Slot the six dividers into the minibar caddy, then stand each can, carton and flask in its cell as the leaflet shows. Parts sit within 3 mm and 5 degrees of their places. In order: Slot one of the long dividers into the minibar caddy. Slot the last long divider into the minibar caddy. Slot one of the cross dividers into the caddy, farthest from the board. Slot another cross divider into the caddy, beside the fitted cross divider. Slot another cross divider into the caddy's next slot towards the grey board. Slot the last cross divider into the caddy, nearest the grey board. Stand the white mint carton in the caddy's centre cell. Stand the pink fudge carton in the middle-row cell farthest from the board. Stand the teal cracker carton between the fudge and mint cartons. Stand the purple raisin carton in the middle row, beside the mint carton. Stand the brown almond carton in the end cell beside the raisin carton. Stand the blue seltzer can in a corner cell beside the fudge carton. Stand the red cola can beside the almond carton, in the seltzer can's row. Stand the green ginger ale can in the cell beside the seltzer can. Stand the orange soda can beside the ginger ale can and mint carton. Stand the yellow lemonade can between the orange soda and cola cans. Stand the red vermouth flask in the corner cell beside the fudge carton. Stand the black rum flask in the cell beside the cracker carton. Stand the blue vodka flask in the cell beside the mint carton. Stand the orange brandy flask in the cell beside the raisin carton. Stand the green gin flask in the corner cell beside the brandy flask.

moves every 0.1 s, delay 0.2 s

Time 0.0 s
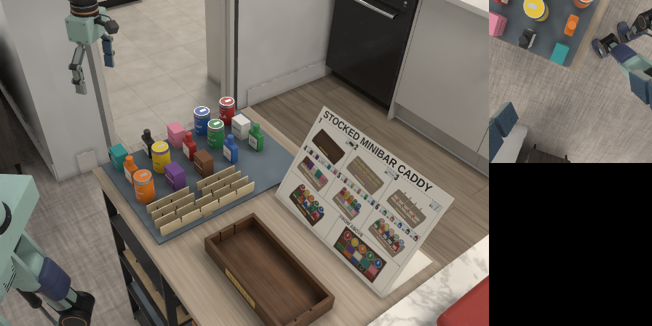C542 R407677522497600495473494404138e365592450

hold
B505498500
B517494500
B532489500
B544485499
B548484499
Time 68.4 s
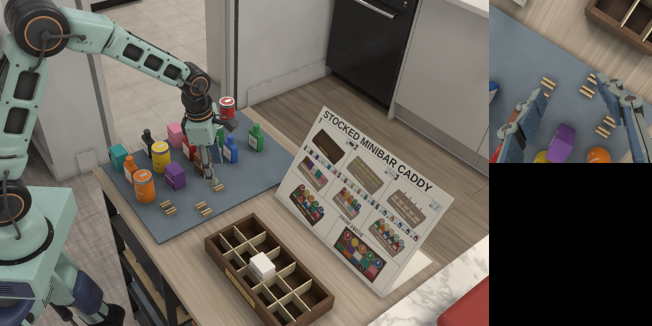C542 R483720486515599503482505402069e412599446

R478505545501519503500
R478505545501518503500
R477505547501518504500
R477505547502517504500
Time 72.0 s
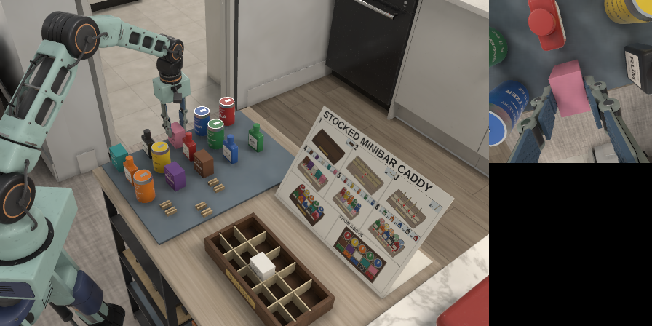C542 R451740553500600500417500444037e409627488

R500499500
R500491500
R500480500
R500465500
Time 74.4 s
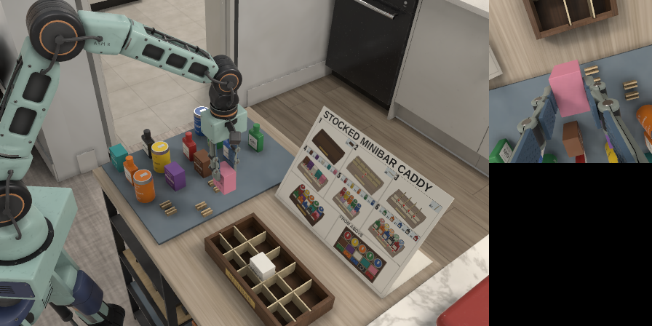C542 R493713473499600500417500444036e418603448

R526504450
R526505450
R526504451
R527504450
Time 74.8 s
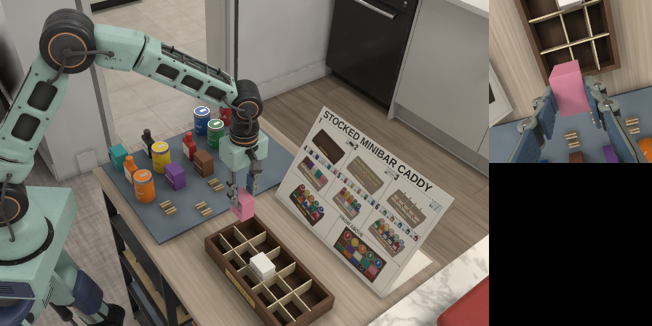C542 R504715452499600501417500444036e425605441

R526504450500499500500
R526504450
R527504449
R527506450499500499500
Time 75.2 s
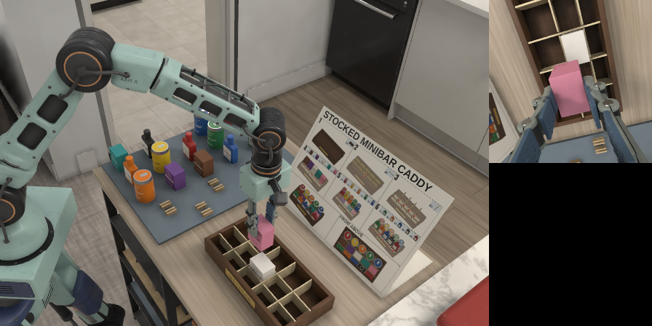C542 R515717430499600501418499443036e434610434

R526508451
R524512453
R521516459
R515518472
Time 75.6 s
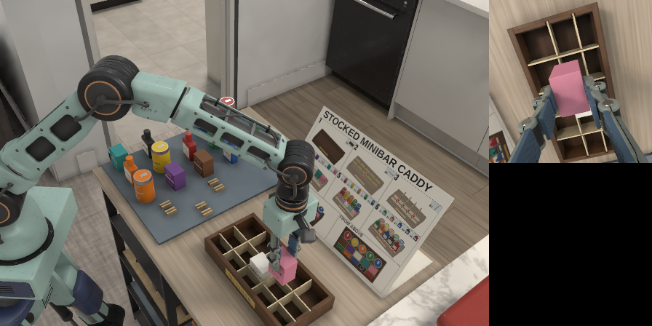C542 R527720409499600500418499443036e445618425

R508516485
R503510495
hold
hold
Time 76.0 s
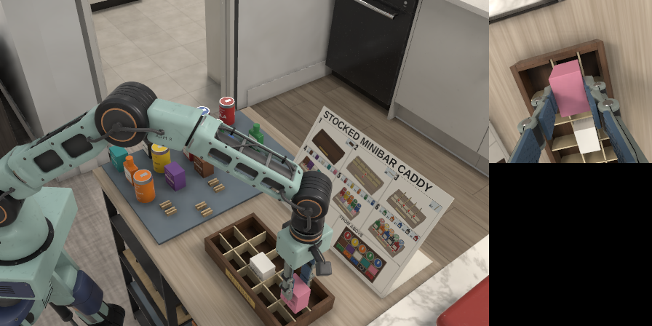C542 R532727398499600500418499443036e452627419

hold
R500503500
R500507500
R500514500
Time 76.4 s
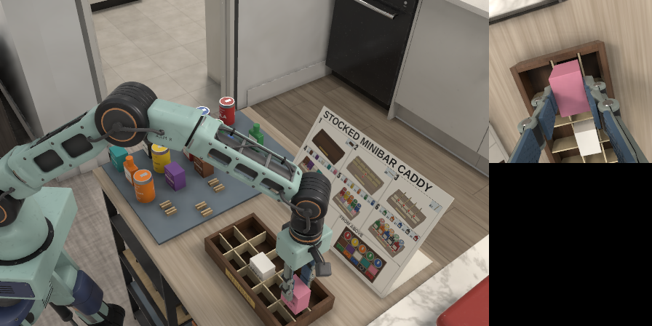C542 R532727398500600500418500443036e452627419

R500518500
R501520500
R501519501
R500515501
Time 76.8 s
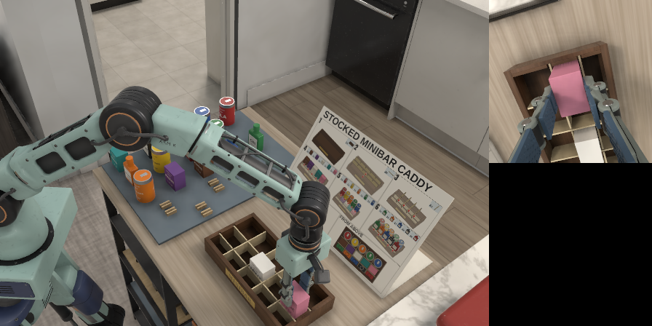C542 R532734398499600500418499443036e453629419

R500509500
hold
R500501500
hold
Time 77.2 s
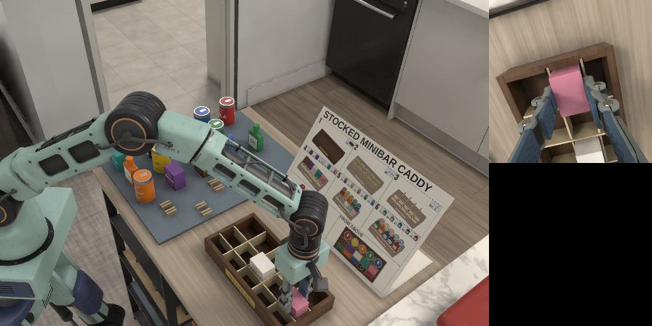C542 R532739398499600500418499443036e455632419

hold
R500501500500500500518
hold
hold
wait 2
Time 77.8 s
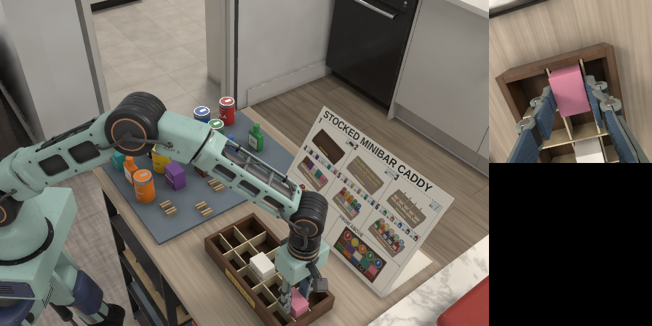C542 R532739398499600500418499443044e455632419

hold
R500495500
R500487500
R496477504
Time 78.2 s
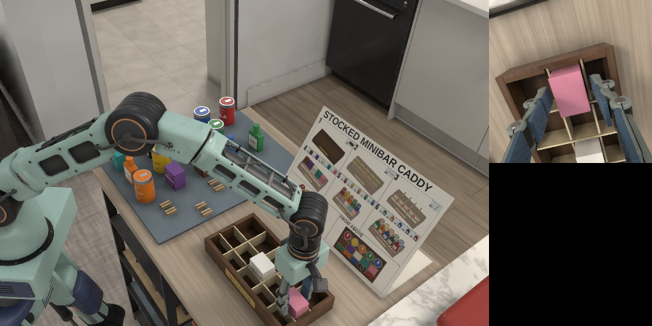C542 R532739398499600500418499443054e455632418

R490467511
R480468521
R470479530
R464490538
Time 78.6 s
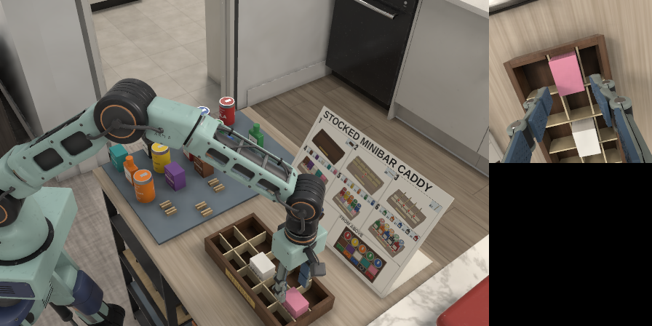C542 R529728401500600500418500443054e451626420

R462496540
R461499540
R461500539
R461500540
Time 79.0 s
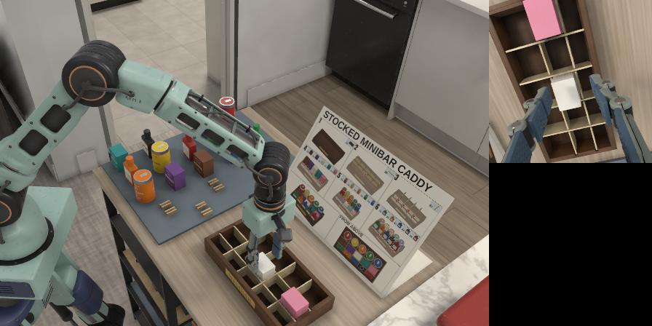C542 R514724418500600500418500443054e439613428

R461499541
R461499541
R460499541
R461499540
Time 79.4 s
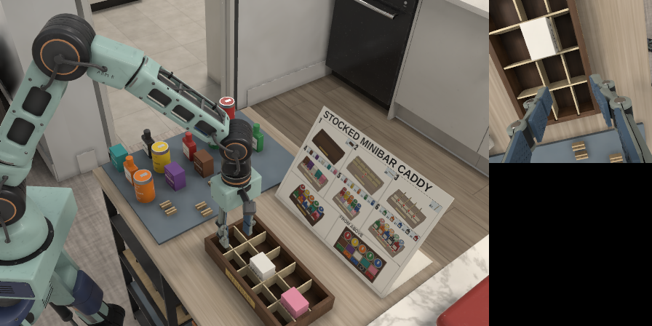C542 R497724435500600500418500443054e426604434

R462500540
R461500541
R461499541
R460499541
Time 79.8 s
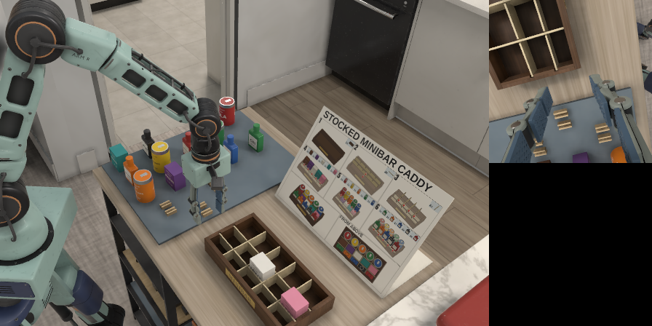C542 R480724452500600500418500443054e414598438

R461500540
R462500540
R462500540501499501500
R462500540
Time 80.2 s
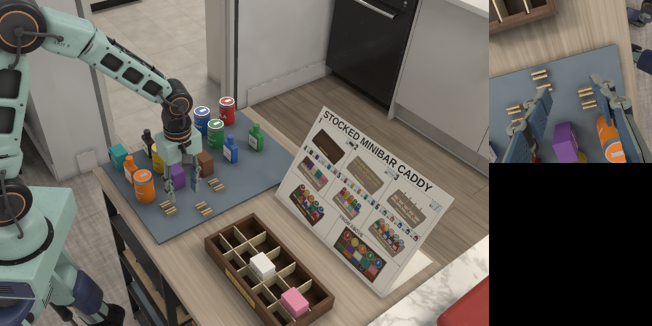C542 R463724470500600499418500443054e405595441

R460499541
R462499540
R462499540
R462500540
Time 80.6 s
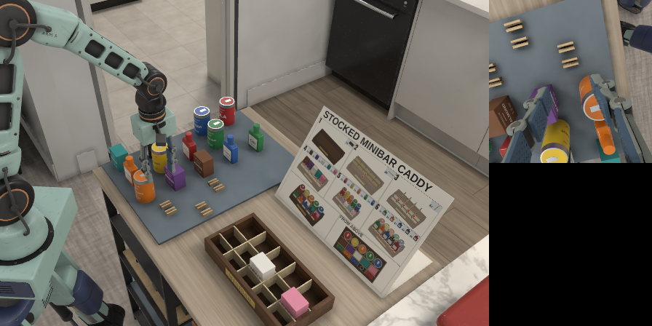C542 R446723488500600500418500442054e398594443

R461500541
R460500541
R462500540e497505515
R463503538e499507517
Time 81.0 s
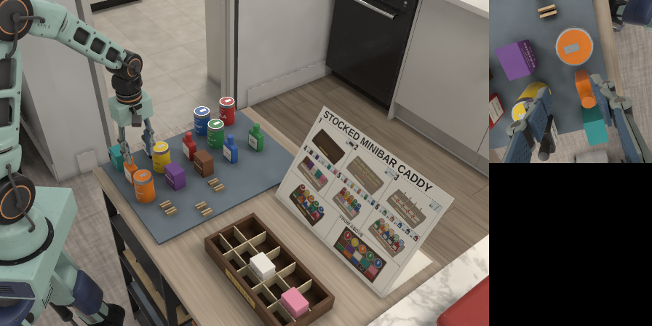C542 R429723505500600500418500442054e394595449

R465509536
R473514528
R485517516
R494514506
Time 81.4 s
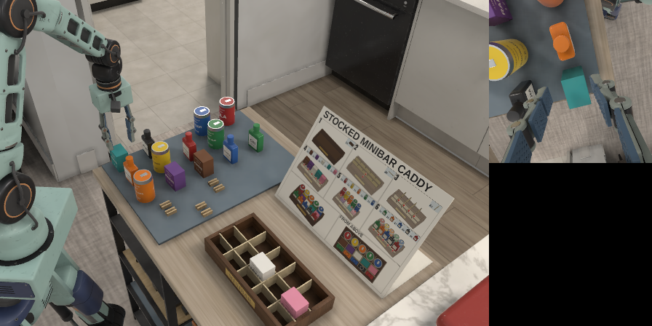C542 R414726521500600499418500442054e393598457

R498507502
hold
hold
hold
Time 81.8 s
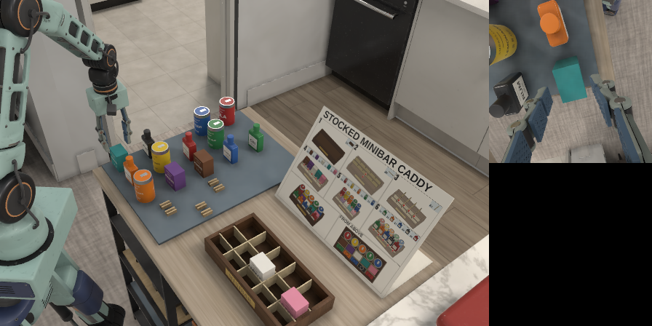C542 R411731524500600500418500442054e393601462

hold
R500504500
R501509500
R501516500499499500500
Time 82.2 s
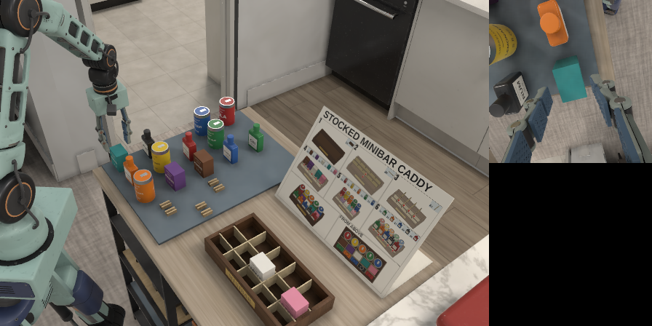C542 R411731524500600500418500442054e393601462

R500521500
R500518500
R500512499
R500505500
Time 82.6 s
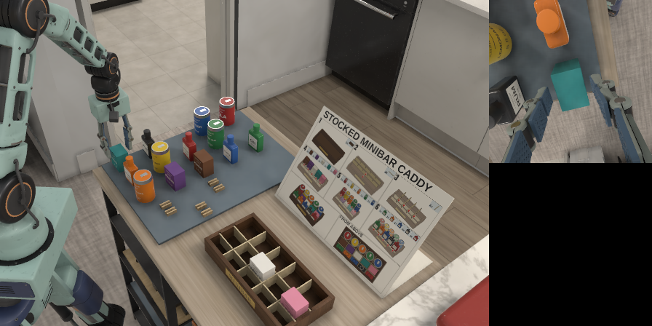C542 R411738524500600499419499442054e394603466

R500502500
hold
hold
R500500500500500500473
hold
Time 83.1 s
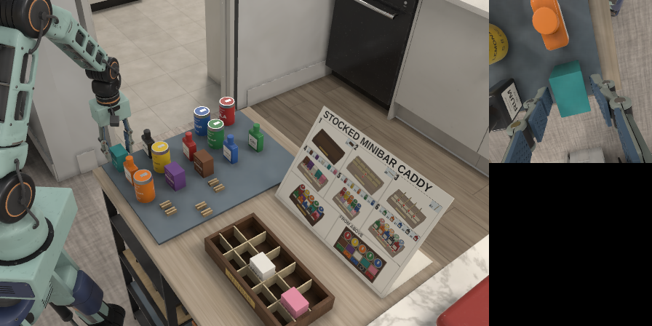C542 R411740524500600499419499442054e395604468

hold
hold
hold
hold
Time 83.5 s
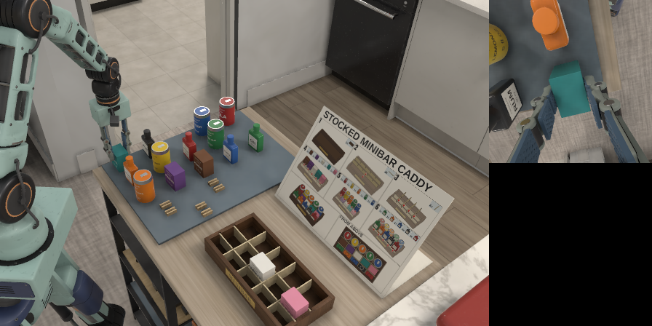C542 R411740524500600499419499442037e395604468

hold
Re504499498
Re508500497
R500499500e509500496
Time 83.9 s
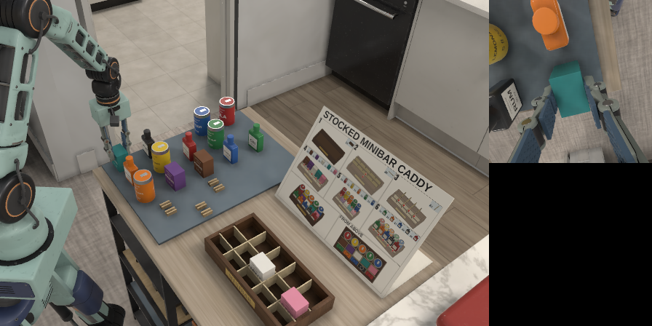C542 R411740524500600499419499442036e395604468

R500493500e505497493
R500484500e499493489
R500469500e494488482
R500456500
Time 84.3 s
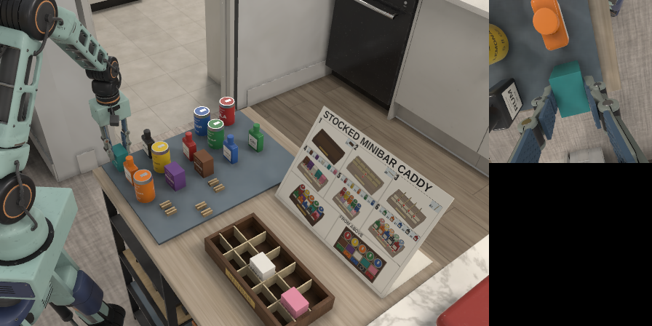C542 R411739524500600499419500441036e398604466

R504450495500500500500
R510450490
R520460480
R530471471
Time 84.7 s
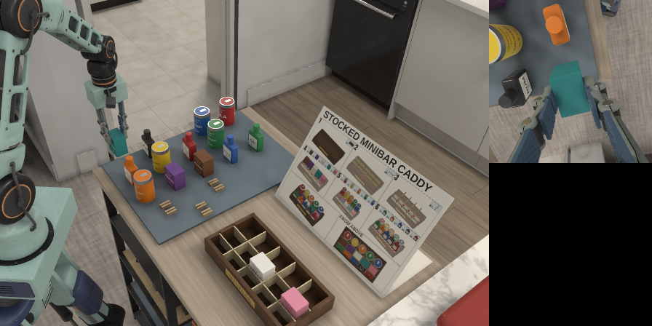C542 R412722524500600500419500441036e394598456

R535485465
R539493461
R539499460
R540502460
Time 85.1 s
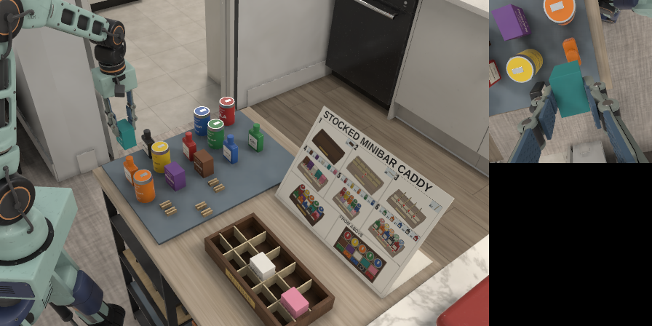C542 R423708512499600500419500442036e392593443

R539504460
R539504461
R539504461
R539504460
